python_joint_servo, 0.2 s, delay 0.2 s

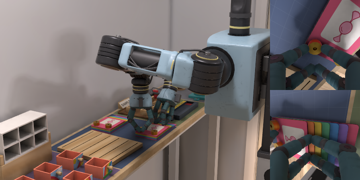R joints 65 67 -88 121 -87 51 -45, 379 -130 842, 0 54 -84, 1 -84 -54, 0, tips 19 -10 131, 19 1 127, -19 -2 126, -19 -15 130. L joints 99 9 -114 95 -80 72 -69, 399 -4 859, -5 7 -100, -87 -50 0, 18, tips 19 17 130, 19 -17 131, -19 -6 127, -19 6 127. Torso joints 673. Base. Camera -336 1298 1455, 48 -83 -29, -87 -50 -1
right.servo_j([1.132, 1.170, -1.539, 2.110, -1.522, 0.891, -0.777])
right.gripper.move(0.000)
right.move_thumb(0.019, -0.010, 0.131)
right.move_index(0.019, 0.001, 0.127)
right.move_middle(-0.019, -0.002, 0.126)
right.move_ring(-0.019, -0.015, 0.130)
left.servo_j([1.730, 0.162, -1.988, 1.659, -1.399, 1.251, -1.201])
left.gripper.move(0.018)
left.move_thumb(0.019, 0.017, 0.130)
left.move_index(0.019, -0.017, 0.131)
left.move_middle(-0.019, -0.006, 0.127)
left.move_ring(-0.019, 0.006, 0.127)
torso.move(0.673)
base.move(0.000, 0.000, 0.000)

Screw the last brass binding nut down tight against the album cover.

right.servo_j([1.127, 1.160, -1.547, 2.102, -1.535, 0.892, -0.773])
right.move_thumb(0.019, -0.005, 0.129)
right.move_index(0.019, 0.003, 0.128)
right.move_middle(-0.019, 0.001, 0.127)
right.move_ring(-0.019, -0.007, 0.128)
left.servo_j([1.720, 0.162, -1.976, 1.657, -1.499, 1.254, -2.221])
left.gripper.move(0.003)
left.move_thumb(0.018, 0.007, 0.127)
left.move_index(0.019, 0.002, 0.124)
left.move_middle(-0.019, -0.001, 0.124)
left.move_ring(-0.019, 0.001, 0.124)
torso.move(0.671)
